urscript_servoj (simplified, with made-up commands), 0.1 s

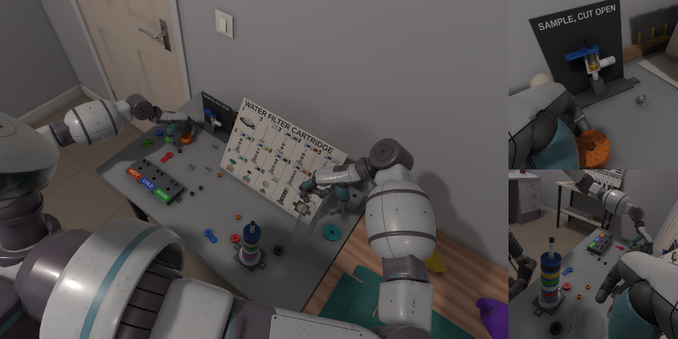R joints 37 72 -12 100 115 -96 -56, 497 -472 246, -30 5 -95, 18 98 0, 37, tips 22 18 143, 23 98 144, 9 54 92. L joints 64 39 -58 82 70 -46 11, 780 127 8, -14 -31 -94, -91 42 0, 34, tips 23 -20 140, 23 -95 141, 9 -54 93. Torso joints 502. Base. Camera -24 -402 1063, 57 15 -81, 31 -95 4
right: servoj([0.6446, 1.2632, -0.2021, 1.7407, 2.0044, -1.6748, -0.9696])
right: rq_move(175)
right: set_thumb([0.022, 0.018, 0.143])
right: set_index([0.023, 0.098, 0.144])
right: set_middle([0.009, 0.054, 0.092])
left: servoj([1.1246, 0.6779, -1.0062, 1.4376, 1.2206, -0.8008, 0.1861])
left: rq_move(181)
left: set_thumb([0.023, -0.020, 0.140])
left: set_index([0.023, -0.095, 0.141])
left: set_middle([0.009, -0.054, 0.093])
set_torso([0.502])
set_base([0.000, 0.000, 0.0000])

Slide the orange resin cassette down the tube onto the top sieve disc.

right: servoj([0.6440, 1.2640, -0.2013, 1.7415, 2.0050, -1.6743, -0.9694])
right: set_thumb([0.023, 0.018, 0.143])
right: set_index([0.022, 0.097, 0.144])
left: servoj([1.1199, 0.6733, -1.0068, 1.4315, 1.2165, -0.7935, 0.1834])
left: rq_move(193)
left: set_thumb([0.025, -0.025, 0.133])
left: set_index([0.025, -0.092, 0.135])
set_base([0.000, 0.000, 0.0001])
